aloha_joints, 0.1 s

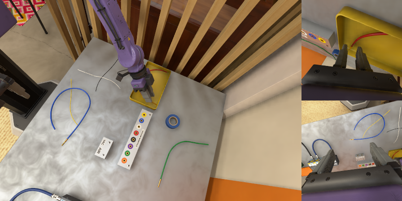R joints 143 40 60 115 98 100 -149, 404 -129 275, 0 0 -100, 0 100 0, 94. L joints 119 6 12 81 -1 -3 5, 687 169 32, 58 -20 -79, -2 96 -26, 25. Torso joints 703. Camera 702 -126 683, -1 40 -92, 91 39 16
[2.072, 0.110, 0.217, 1.421, -0.021, -0.052, 0.086, 0.27, 2.504, 0.698, 1.050, 2.004, 1.711, 1.745, -2.604, 1.00, 0.703]

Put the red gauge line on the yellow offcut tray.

[2.176, 0.113, 0.205, 1.492, -0.004, -0.087, 0.105, 0.27, 2.505, 0.700, 1.050, 2.006, 1.711, 1.745, -2.603, 1.00, 0.703]
